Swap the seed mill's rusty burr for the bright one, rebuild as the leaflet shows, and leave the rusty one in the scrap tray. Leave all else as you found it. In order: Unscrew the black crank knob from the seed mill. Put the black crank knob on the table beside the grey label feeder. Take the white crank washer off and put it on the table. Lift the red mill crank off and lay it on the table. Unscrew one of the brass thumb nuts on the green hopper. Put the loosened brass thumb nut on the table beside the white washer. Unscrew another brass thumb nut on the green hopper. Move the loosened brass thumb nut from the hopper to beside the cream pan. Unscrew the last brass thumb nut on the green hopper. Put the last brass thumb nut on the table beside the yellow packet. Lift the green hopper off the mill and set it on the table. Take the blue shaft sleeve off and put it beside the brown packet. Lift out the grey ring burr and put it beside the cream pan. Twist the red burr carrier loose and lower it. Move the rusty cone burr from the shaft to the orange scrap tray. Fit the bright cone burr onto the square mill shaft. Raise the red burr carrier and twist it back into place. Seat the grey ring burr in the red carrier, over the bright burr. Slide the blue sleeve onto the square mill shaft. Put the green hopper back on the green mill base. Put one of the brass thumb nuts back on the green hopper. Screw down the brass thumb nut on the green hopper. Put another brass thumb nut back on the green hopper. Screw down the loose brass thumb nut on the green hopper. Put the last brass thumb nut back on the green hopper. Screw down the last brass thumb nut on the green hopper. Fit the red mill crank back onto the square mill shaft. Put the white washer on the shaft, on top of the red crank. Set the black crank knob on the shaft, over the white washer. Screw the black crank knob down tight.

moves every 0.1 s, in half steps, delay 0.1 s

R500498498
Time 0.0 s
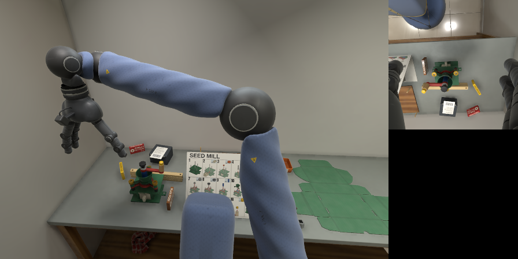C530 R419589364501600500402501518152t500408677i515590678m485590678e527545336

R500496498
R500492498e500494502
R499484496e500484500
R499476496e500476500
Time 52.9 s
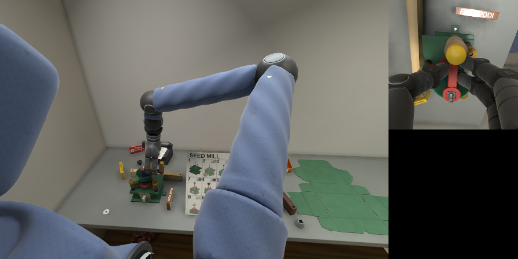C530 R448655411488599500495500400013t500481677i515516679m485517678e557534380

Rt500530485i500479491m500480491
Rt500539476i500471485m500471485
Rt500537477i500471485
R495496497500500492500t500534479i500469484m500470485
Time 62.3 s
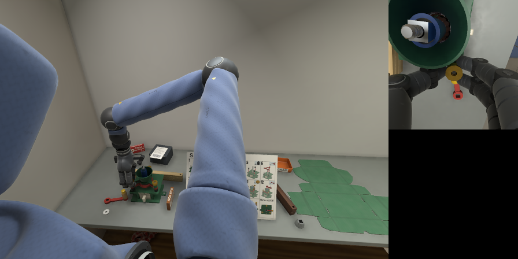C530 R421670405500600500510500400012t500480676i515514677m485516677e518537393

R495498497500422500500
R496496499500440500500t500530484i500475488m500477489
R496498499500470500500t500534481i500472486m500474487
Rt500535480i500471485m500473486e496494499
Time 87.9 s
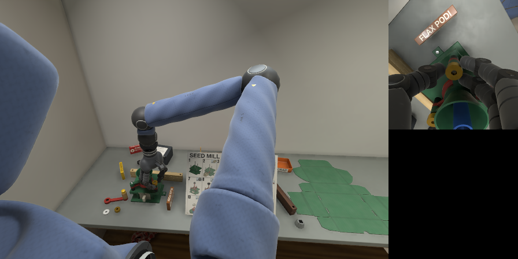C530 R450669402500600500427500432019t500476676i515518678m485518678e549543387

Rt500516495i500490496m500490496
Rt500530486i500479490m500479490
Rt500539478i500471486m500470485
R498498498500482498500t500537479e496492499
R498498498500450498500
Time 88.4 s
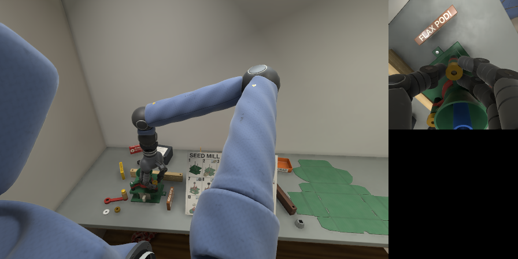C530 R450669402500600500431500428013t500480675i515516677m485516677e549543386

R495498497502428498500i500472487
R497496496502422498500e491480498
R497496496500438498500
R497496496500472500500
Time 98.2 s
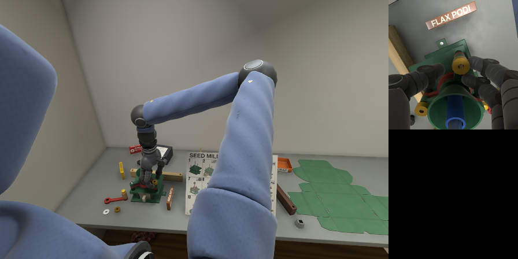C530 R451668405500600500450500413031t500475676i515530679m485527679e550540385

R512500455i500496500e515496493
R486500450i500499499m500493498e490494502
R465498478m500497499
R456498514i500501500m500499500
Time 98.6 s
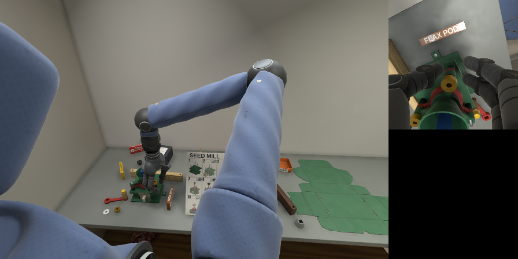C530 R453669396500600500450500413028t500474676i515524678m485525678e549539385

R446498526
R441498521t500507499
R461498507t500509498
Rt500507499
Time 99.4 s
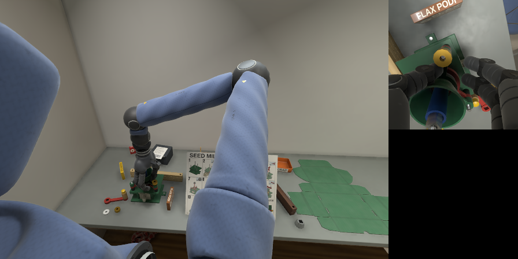C530 R443669402500600500449500414029t500473677i515525678m485525678e541540388

R522496539
R537496522t500502499e532496488
R547498491t500498500e543494482
R549498477t500496501i500495499e547498481
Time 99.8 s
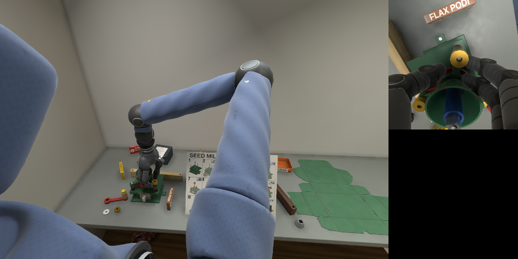C530 R448668406500600500450500413028t500478676i515531680m485525678e548539386

R537498471t500496501i500492498e538500485
R512500455i500496499m500496499e517500495
R485500450i500499500m500493498e495504505
R466498480i500501500m500497499e472502511
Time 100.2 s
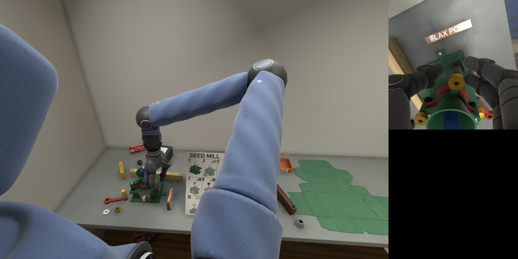C530 R454668398500600500450500413028t500474677i515524678m485526678e551539384

R456498514m500499500
R446496526
R445498523t500507498m500501500
R475498531t500509498
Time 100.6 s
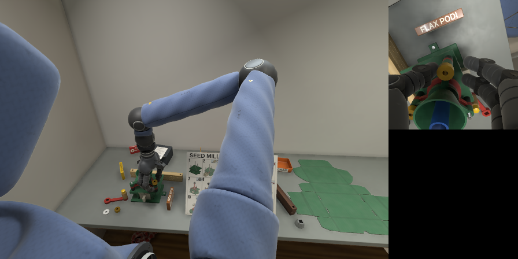C530 R445668401500600500450500414035t500467678i515525678m485525678e541540388

R516496540t500507498
R541496521
R550498493t500499500e548498483
R547498477i500495499m500499500e543494482
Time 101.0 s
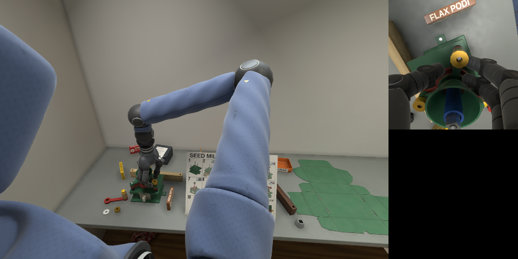C530 R449668406500600500450500413030t500476676i515531679m485526678e548540386

R533498469i500492499e536498485
R510500455i500496499e517500493
R487500452i500499500m500493499
R465498478
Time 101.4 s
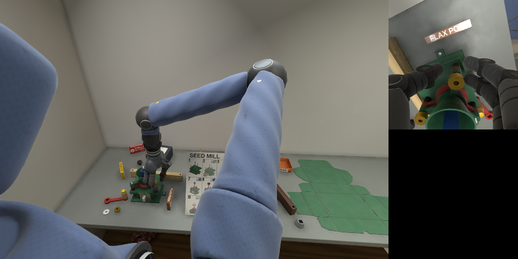C530 R454668398500600500450500413029t500474676i515524678m485526678e551539384

R456498512m500499500
R446498526
R444498525t500507499m500501500
R475498531t500509498e483502507
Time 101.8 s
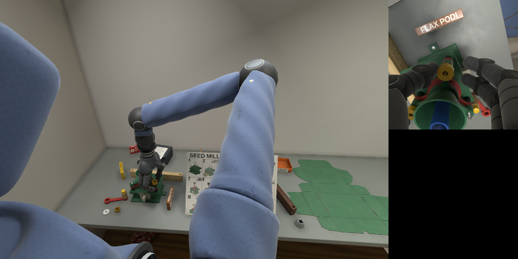C530 R445668401500600500450500414034t500468678i515524678m485524678e542540388

R514496540t500506499e515500495
R541496521e540502486
R549498491t500499500e550502482
R547498477e548500483
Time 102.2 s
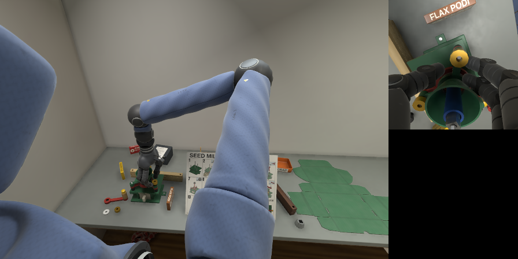C530 R449668406500600500450500413030t500476676i515532680m485526678e548539386

R533498471i500493498e536498485
R510500457i500497499m500494499
R485500450i500499500m500492498
R465498478
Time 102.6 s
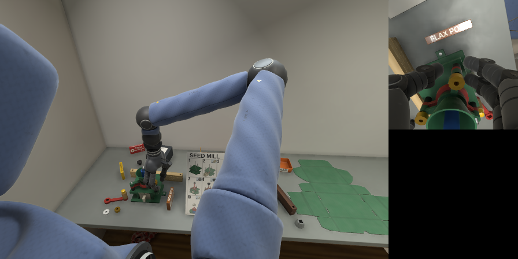C530 R454668398500600500450500413029t500474676i515525678m485526678e551539384

R456498512m500499500
R446498524m500501500
R447498520t500507499
R492494510t500510498e500498500
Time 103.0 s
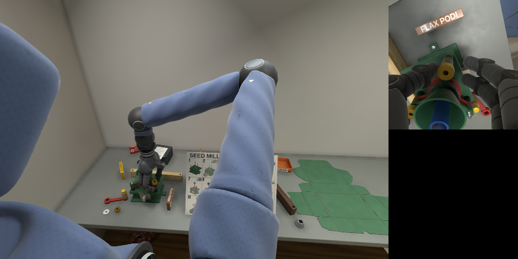C530 R445668401500600500450500413035t500467678i515525678m485525678e542540388

R540490505e541490482
R541490502e542496484
hold
Rt500499500
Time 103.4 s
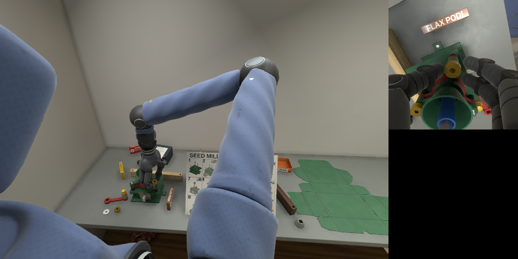C530 R450667402500600500450500413027t500476676i515525678m485525678e548538385

Rt500498501
hold
hold
R502498498
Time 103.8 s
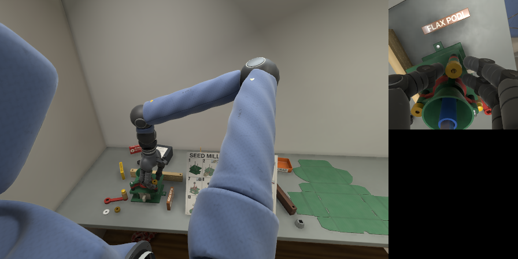C530 R450667402500600500450500413028t500474677i515525678m485525678e547538385

hold
hold
R498498498
hold
hold
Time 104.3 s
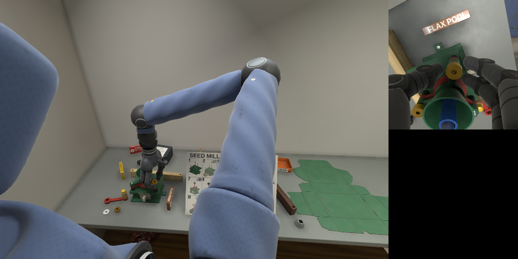C530 R450667402500600500450500413029t500474677i515525678m485525678e548538385

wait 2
R498502498
R499506496
R515504485
R530500474
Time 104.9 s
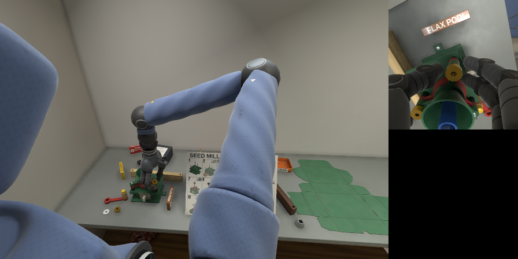C530 R452668401500600500450500413029t500474677i515525678m485525678e549539385

R516498466
R488498470
R467498496
R455498521
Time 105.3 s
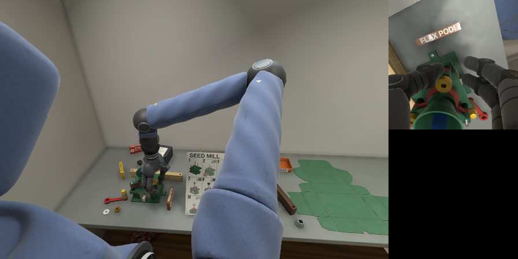C530 R452668397500600500450500413030t500472677i515525678m485525678e549539385

R446498526e456502516
R444498525t500507498e458502516
R473496531t500510497e483504507
R514496540e515500495
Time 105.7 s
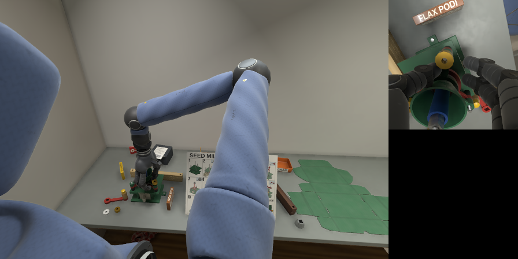C530 R443668404501600500450500413030t500473677i515525678m485525678e541539388

R541496521
R549498491t500499500
R549498477t500498501
R535498469i500492498
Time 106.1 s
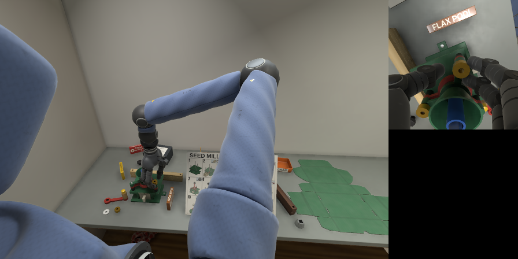C530 R453668404499600500450500413031t500475676i515527679m485530679e550539385

R510500455i500497499m500494499
R485498452i500499500m500492499
R465498478i500501500m500497500
R456498512e460500516
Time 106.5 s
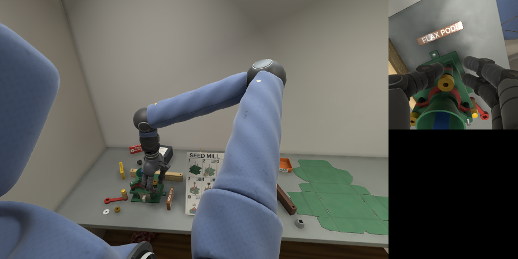C530 R452668397500600500450500413029t500472677i515524678m485524678e549539385

R444498527m500501500e455502519
R442498525t500506499e455506519
R473498532t500509498e481504508
R514496540t500507498
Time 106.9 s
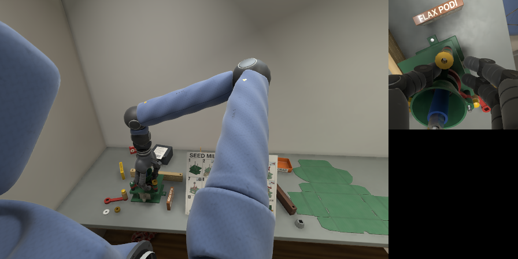C530 R443668404501600500450500413030t500472677i515525678m485525678e541539388

R543496520
R551498492t500501500
R549500477t500498501i500494499
R533498469i500492499m500499500
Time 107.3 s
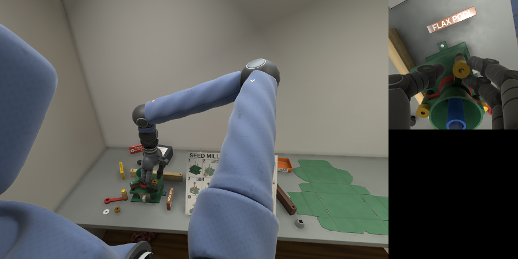C530 R453668404499600500450500413031t500475676i515528679m485530679e550539385

R510498455i500496499m500494499
R485498452i500499500m500492498e492496501
R465498478m500497499e472498511
R456498512i500501500e463504517
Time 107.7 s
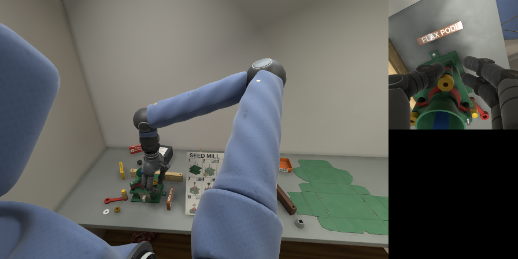C530 R452668396500600500450500413029t500472677i515524678m485524678e549538385

R444498527m500501500e457506518
R445498523t500507498e456506516
R490494512t500510497
R538490505t500508497
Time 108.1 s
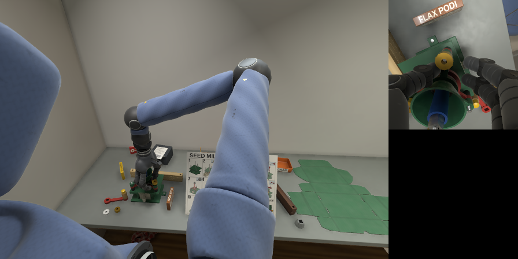C530 R445668402501600500450500413029t500473677i515525678m485525678e542538387

R541492500t500503499
hold
Rt500499501
Rt500498501
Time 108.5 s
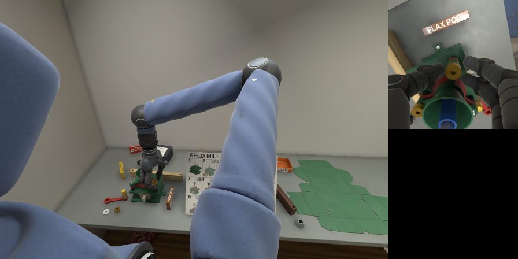C530 R450667402500600500450500413027t500475676i515525678m485525678e547538385

hold
hold
Rt500505500i500495500m500496500
Rt500505500
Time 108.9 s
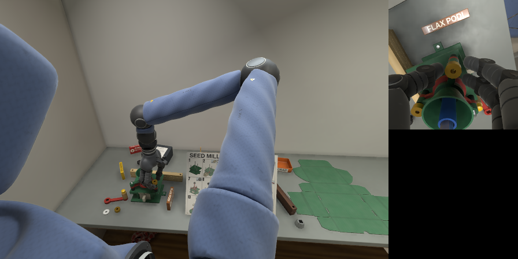C530 R450667402500600500450500413027t500475677i515524678m485525678e548538385

Rt500505500m500496500
Rt500499500i500495500m500496500
R498498498t500499500i500495500m500496500
Ri500495500m500496500
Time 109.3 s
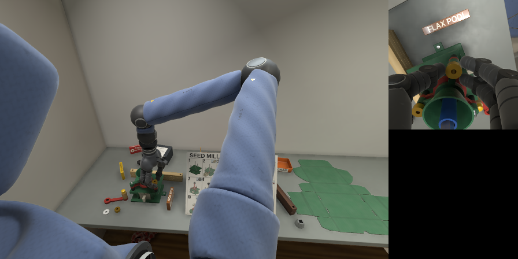C530 R450667402500600500450500413020t500476677i515518678m485520678e547538385

Ri500495500m500496500
Ri500495500m500496500
Ri500500499m500496500
Rt500503499i500498499m500499500
Rt500507498i500496498m500497499
Rt500509497i500493498m500495498
hold
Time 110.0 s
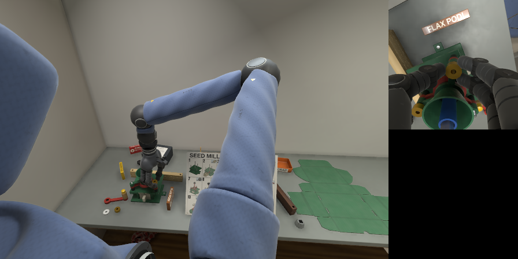C530 R450667402500600500450500413014t500478676i515515678m485516678e548538385

R498494498i500492498m500494498
R498492498
R498492498t500508497i500492497m500493497
R498488498t500510497i500492497
R498484498t500511496i500491496m500492497
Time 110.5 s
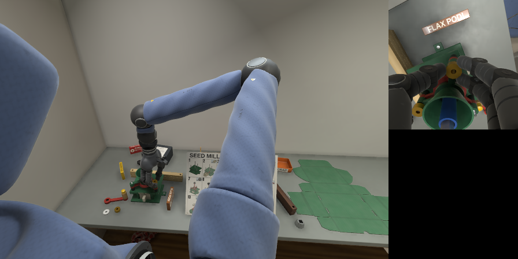C530 R450666402500600500450500413014t500478676i515514678m485516678e548538385

R498476498i500490496
R498466498
R498466498t500506498i500494498
R496470499t500503500i500495499m500496499
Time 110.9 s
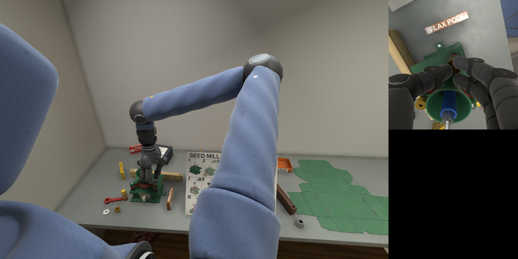C530 R450660402500600500450500413000t500489673i515506675m485509675e549534384

R498480498t500503500m500497500e503486493
R498490498t500497504i500501503m500501503
Rt500497504m500501503
Rt500499503m500500502
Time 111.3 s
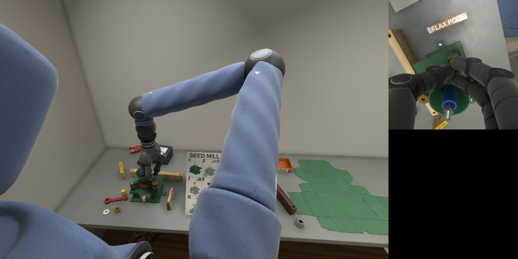C530 R450658402500600500450500413000t500487676i515506677m485509678e548532383

Rt500503501m500498501
Rt500505500m500498500
Rt500502500i500502500m500501500
Rt500493500i500509500m500509500
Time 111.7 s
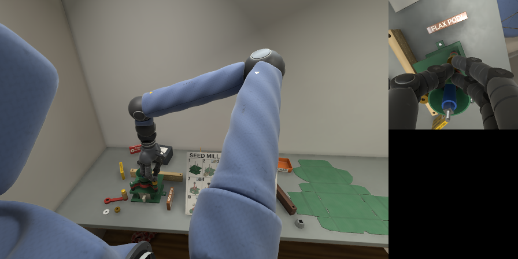C530 R450658402500600500450500413000t500491677i515507678m485507678e548532383

Rt500485500i500516500m500516500
Rt500484500i500516500m500516500
hold
Ri500506500
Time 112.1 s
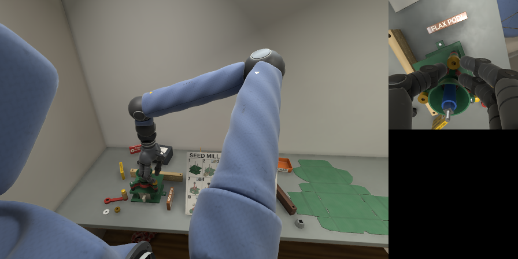C530 R450658402500600500450500413025t500475677i515522678m485523678e548532383

hold
hold
R498506498
R496518499
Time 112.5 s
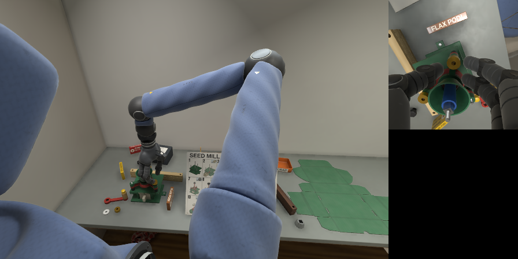C530 R450659402500600500450500413028t500474677i515525678m485525678e548532383

R496530499
R496536499
R496534499
R498524498
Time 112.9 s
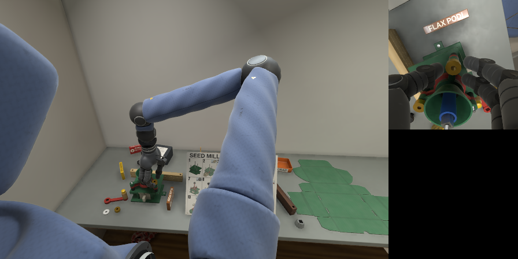C530 R450666402500600500450500413028t500474677i515525678m485525678e547538385

R500512498
hold
hold
R501498496
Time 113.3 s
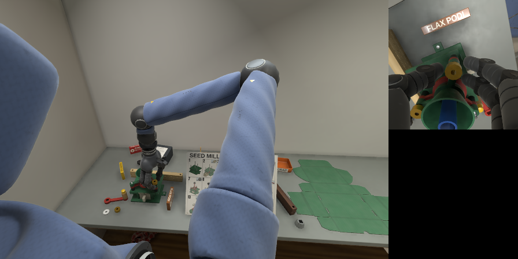C530 R450668402500600500450500413028t500474677i515525678m485525678e547539386

R517498485
R532498474e534496485
R516498466
R490498469
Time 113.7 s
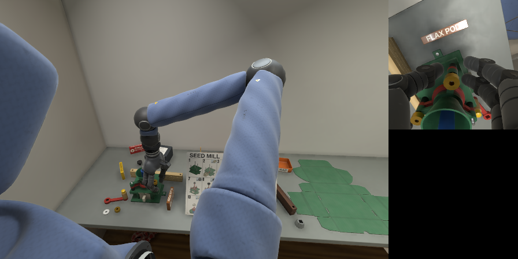C530 R454668398500600500450500413029t500474677i515525678m485525678e552538384

R466498494
R455498521
R444498527
R444500525t500507498
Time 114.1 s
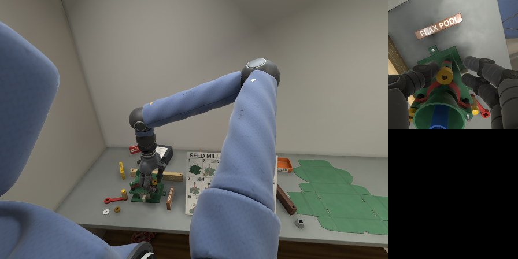C530 R447668400500600500449500414037t500466678i515525678m485525678e544539387

R473498532t500510497e479500506
R514496540t500507498
R541494521t500504499
R549498491t500500501
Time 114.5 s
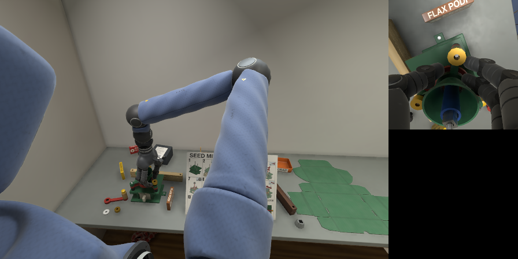C530 R447668406500600500450500413030t500475676i515530679m485526678e545539387

R549498477
R535498469t500498501i500492499
R510500455i500497500
R485500452i500499500m500493498e491498504
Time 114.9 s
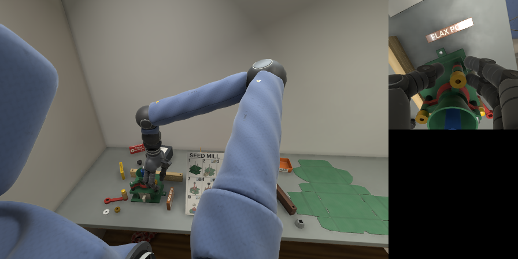C530 R454668399500600500450500413029t500474677i515524678m485527679e552539384

R466498480e470498512
R456498512m500499500e462502515
R444498525
R442498525t500506498
